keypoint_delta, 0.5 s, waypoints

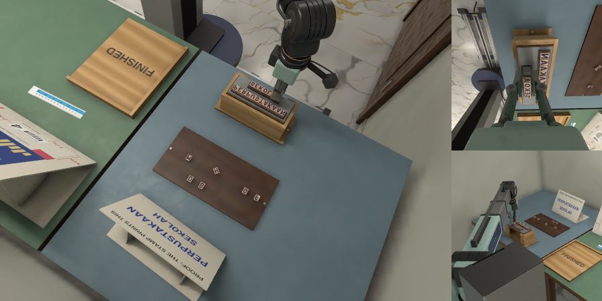R 179 620 415, 0 100 0, -50 0 -87, 15. Camera 743, 7 92 37, 100 -7 0

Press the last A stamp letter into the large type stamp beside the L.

R500512500493500487507500513
